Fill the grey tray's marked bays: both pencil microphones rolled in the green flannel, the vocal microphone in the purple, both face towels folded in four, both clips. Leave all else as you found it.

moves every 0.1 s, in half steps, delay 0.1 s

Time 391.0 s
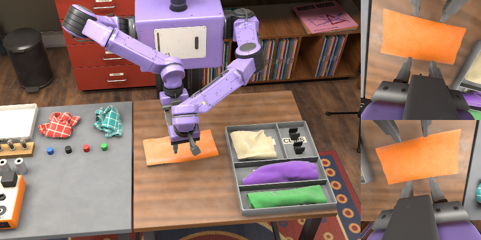C546 R491774510504597478402500479045e415686539 L497774483495598522598500521047e554720531

R507538481 L490538513
R504538484e509508491 L495538509500504500500
R504538488500502500500 L495538505
R501540490 L498540502
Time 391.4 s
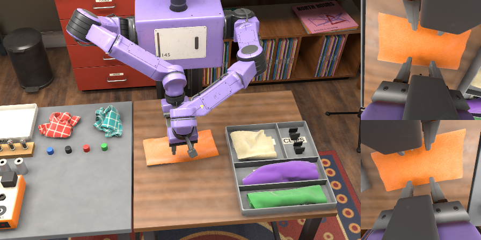C546 R492780507503597478402499482045e419688536 L495781486495597522598501517047e556722531

R501534492 L496536499
R501528494 L498530498
R503518496 L498520498
hold
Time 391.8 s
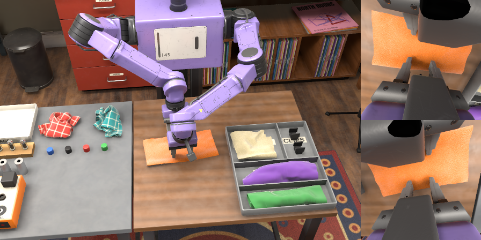C546 R492786506503597478401500483045e420691534 L495786487496597522599500517047e556724531

hold
hold
R500504498
R500508498 L499506496
R501512496 L499510496
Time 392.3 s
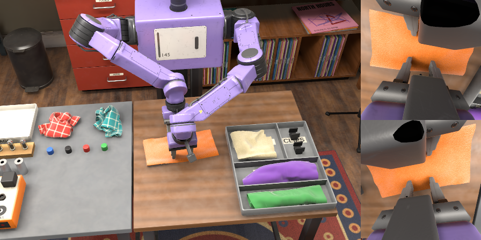C546 R492787506503597478401500483045e421691534 L495787487496597522599500517047e556725531

R501512496 L498514498
R503512496 L498514498500500500497
R503510496 L498512498500500500509
R501510496 L498512498
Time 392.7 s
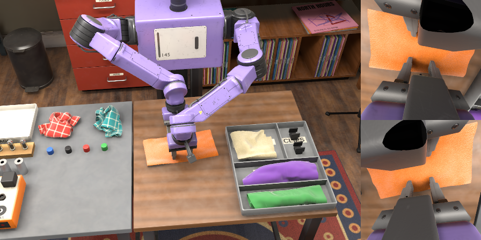C546 R492788506503597478401499483045e421692533 L495788487496597522599500517044e556725531

R501512494
R501510494
hold
R501508496500500500496 L499512496502500500494
L499510496
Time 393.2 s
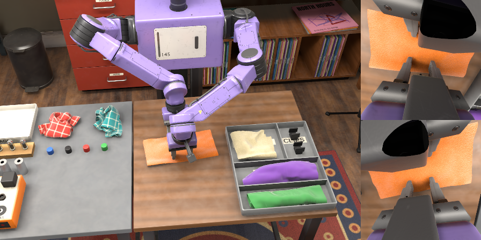C546 R492789506503597478401500483045e421692533 L495789488496598521598500517046e557725531

R501510496
hold
R501510496502500500495 L499510496502500500496
R501508496
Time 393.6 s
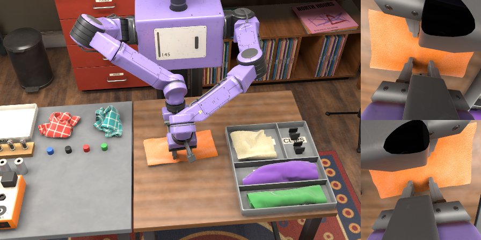C546 R492789506504597477401500483041e421692533 L495789488496598522598500517040e556725531

R501508496502500500496 L501510494502500500496
hold
R501510496500500500495 L499510494500500500495
hold
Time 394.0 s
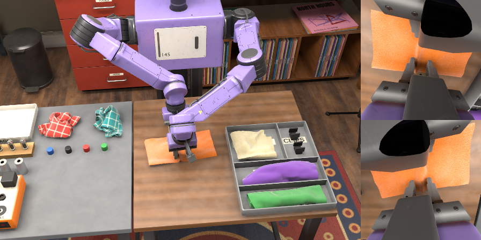C546 R492789506504597478401500483032e421692533 L495789488496597522598500517033e556725531

R501510496500500500496 L499510496500500500496
hold
R499508496500500500495 L501512496502500500495
hold
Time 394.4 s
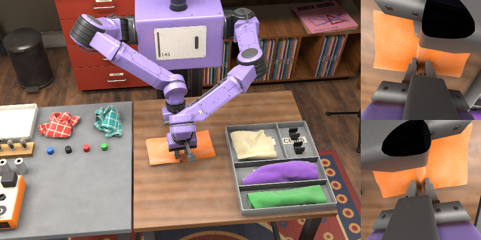C546 R492789506504597478401500483024e421692533 L495789488496598522598500517024e557725531

R499510494502500500496 L499510494502500500496
hold
R501510496502500500495 L499512494500502500495
hold
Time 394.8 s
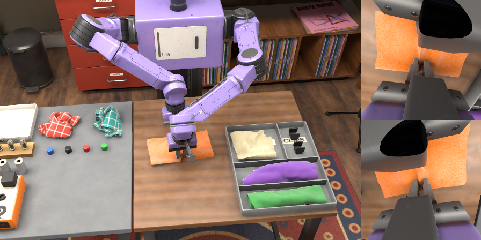C546 R492789506504597478401500483016e421692533 L495789488496597522598501518016e556725531

R501510496500500500497 L501510494500500500497
hold
R501510496500500500497 L501512494502500498497
hold
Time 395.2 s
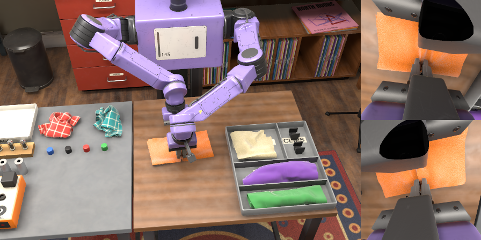C546 R492789506504597478401500483008e421692533 L494789488495598522598501517010e557725531

R501510496500500500497 L501512494502500498497
L501512494500500500500
hold
R501510496502500502504
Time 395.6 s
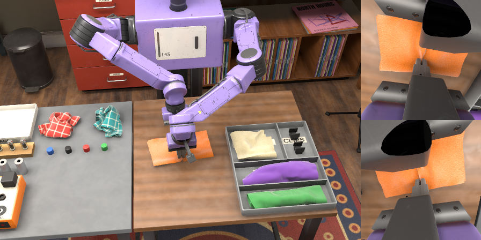C546 R492789506504597478401500483002e421692533 L494789488496597522598500517004e556725531

L503510494
L503510494502500498504
hold
hold
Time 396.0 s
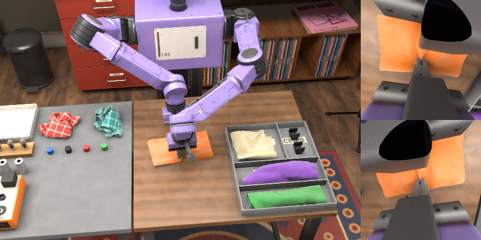C546 R492789506503597478401500483003e422692533 L494788488495597522598501517004e557725531

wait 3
R501508496 L501508494
R501506496 L501506494
R501500496 L501500494
R501494496 L501494494
R501486496 L501488494
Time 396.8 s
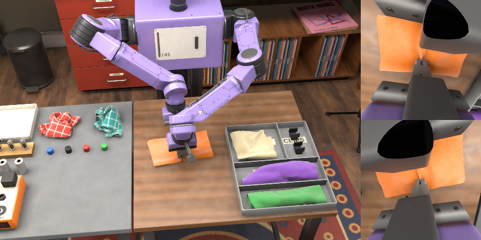C546 R492788505503598478402499483003e422692533 L495788488496597523598500517004e556725531

R500480498500500498500 L501482494
R500476498 L501478496
R500476498 L499476496
R500474498 L499474496
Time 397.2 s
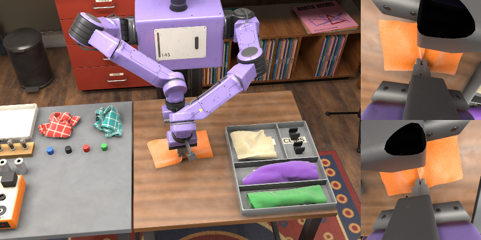C546 R492786505504597478401500483003e420690534 L495786488496597523598500517004e556723531

R500474498e487482518 L499472496
R500472498e485482518 L501472496498502500500
R500472498e487482518 L501474496
R500474498e489480519 L499476494
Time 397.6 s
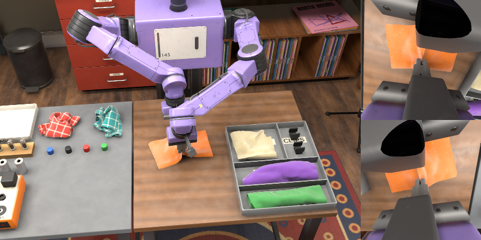C546 R492780505504597478402500483003e419689536 L495780488496597522599500517004e557720531

R500478498e492480517 L499478496
R501480496e492482517 L499480496
R500484498e492484517 L501484496
R500488498e492486515 L501490494
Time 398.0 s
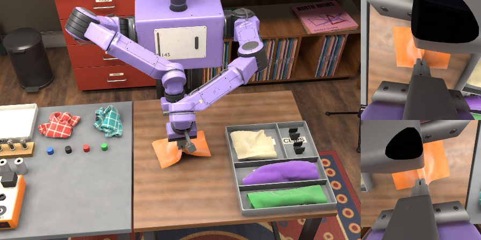C546 R492776505504597478401500483003e417687537 L495776488496598522599500517004e557718532

R500492498 L499494494
L499498494
hold
hold
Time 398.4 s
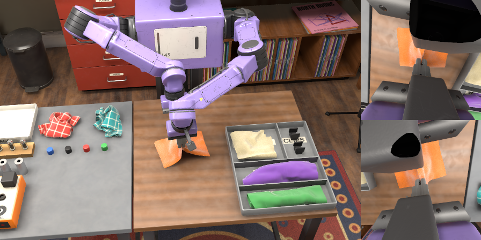C546 R492773505504597478402500483003e417686538 L495774488496598522599500517004e556717532

hold
R502494498 L501492496
R502482498500498500500 L500480498500498500500
R502462500500496500500 L502462498500496500500
R502450500500494500500 L504448499500494498500
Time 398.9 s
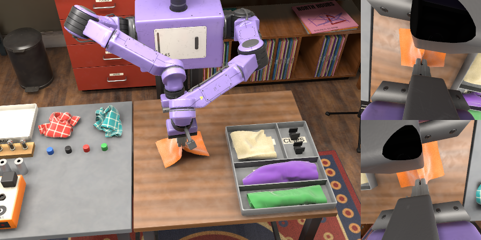C546 R492771505504597478402500482003e417686539 L495772488496598522599500517004e557716532

R504442503500494500500e482476528 L506440501502492498500
R506442503500492502500e482480526 L508440501502490500500
R506450503500490502500e485482522 L510450501502488500500
R508462501500488502500 L514460502500488500500
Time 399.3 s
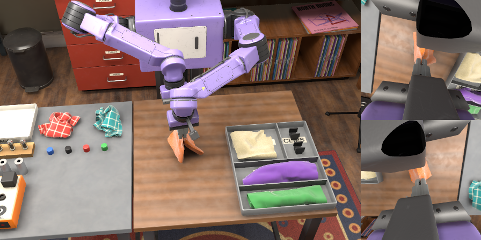C546 R492761506505597478402500478003e414683542 L496761488495597522598500522004e557711534

R512472502500484500500 L519472507500484500500
R518476504502480500500 L527476510500478500500e552470515
R525478507500474500500 L537480513502472500500
R531480508500468500500 L546480516502468500500
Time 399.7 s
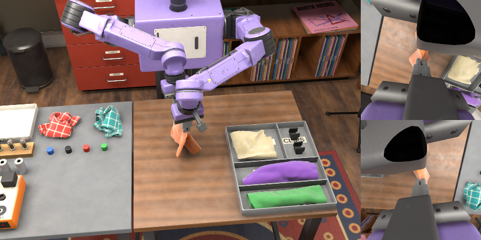C546 R494756507506597478404500470003e414683542 L499756490494598521595500530004e562707535

R537482509500464500500 L556482520502464500500
R541484510500460500500 L562484522500462500500
R545486512500460500500 L563486525500460500500
R547488512500458498500e512508489 L565488525502460500500
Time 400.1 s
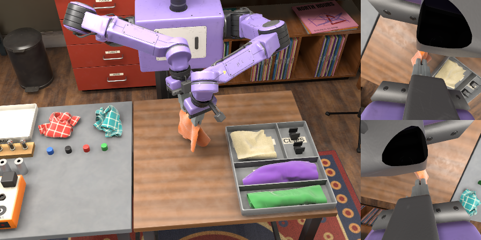C546 R500752509511597480414499449002e415684541 L509752494489598519586500551004e573703539

R547490512500458500500e514510486 L567488525502458500500
R547492510500458500500 L567492525502460500500
R545494508500462500500 L564494523502462498500e575484555
R545498510500464498500 L560496522502464498500
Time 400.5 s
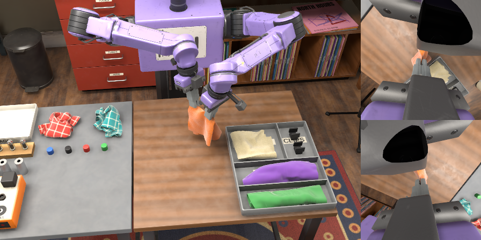C546 R508750511515597483429499430002e418686538 L520750499484597516571500570004e587699546

R543500510500466500500 L556500522502466498500
R541502508500468500500 L552502521500470500500
R541502508500470500500 L552502521500470500500
R545504508500470498500 L553502523500470500500
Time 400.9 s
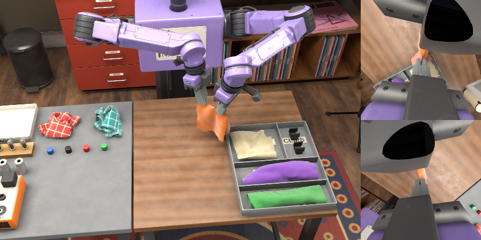C546 R515750513518597487444499417002e423689535 L530750503481597513556500583004e596698553

R547504508500470500500e530510490 L553502523502470500500
R549504509500470500500 L553504525502470500500
R549504509500470500500 L555504524502470500500
R552504507500470500500 L555504526500470500500
